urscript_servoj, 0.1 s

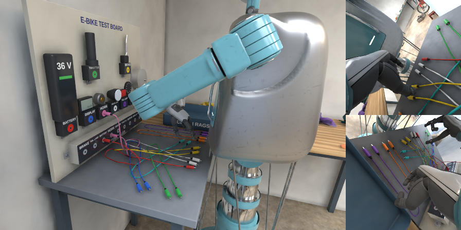R joints 96 73 -121 118 89 -47 -62, 358 -319 90, 17 -29 -94, -13 94 -31, 12, tips 17 28 106, 18 66 108, 6 43 74. L joints 64 2 -86 82 104 -106 -126, 251 -13 100, -27 -14 -95, 87 -46 -18, 49, tips 15 -3 125, 15 -91 125, 6 -43 74. Torso joints 336. Base. Camera 92 738 429, 26 -92 -30, -96 -29 4
servoj([1.6742, 1.2812, -2.1055, 2.0542, 1.5495, -0.8165, -1.0759]) # right
rq_move(223) # right
set_thumb([0.017, 0.028, 0.106]) # right
set_index([0.018, 0.066, 0.108]) # right
set_middle([0.006, 0.043, 0.074]) # right
servoj([1.1126, 0.0308, -1.5026, 1.4338, 1.8164, -1.8515, -2.1932]) # left
rq_move(125) # left
set_thumb([0.015, -0.003, 0.125]) # left
set_index([0.015, -0.091, 0.125]) # left
set_middle([0.006, -0.043, 0.074]) # left
set_torso([0.336])
set_base([0.000, 0.000, 0.0000])

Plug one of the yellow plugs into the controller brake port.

rq_move(221) # right
set_thumb([0.017, 0.027, 0.107]) # right
set_middle([0.006, 0.044, 0.075]) # right
servoj([1.0954, -0.0575, -1.5664, 1.3744, 1.7768, -1.9058, -2.2933]) # left
rq_move(123) # left
set_thumb([0.016, -0.002, 0.125]) # left
set_index([0.015, -0.090, 0.125]) # left
set_middle([0.006, -0.044, 0.074]) # left
